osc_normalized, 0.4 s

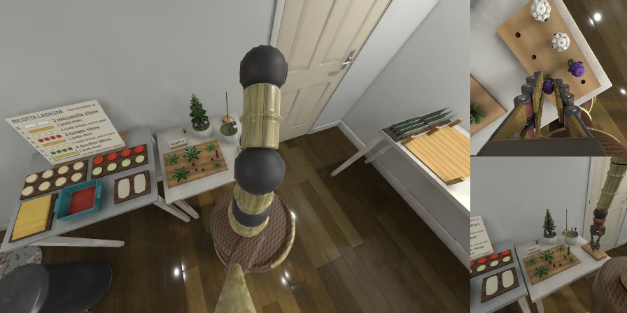R 233 -359 88, 0 0 -100, -95 -33 0, 16. Base. Camera 10 130 959, 27 -43 -86, -84 -54 0

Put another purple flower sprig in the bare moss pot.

[-0.005, 0.001, 0.045, 0.000, 0.000, 0.000, 0.78, 0.000, 0.000, 0.000]
